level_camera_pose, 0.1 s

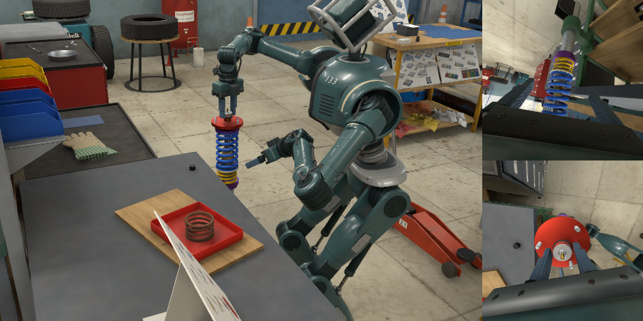R -37 624 1682, -1 100 1, 72 0 70, 41. L 78 759 1584, -61 59 53, -65 1 -76, 105. Base. Camera 1602, 1 43 90, 100 -2 0
R491656671499600501572500570041 L520690646439559553435501424105 B500500500

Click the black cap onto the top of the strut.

R491653671
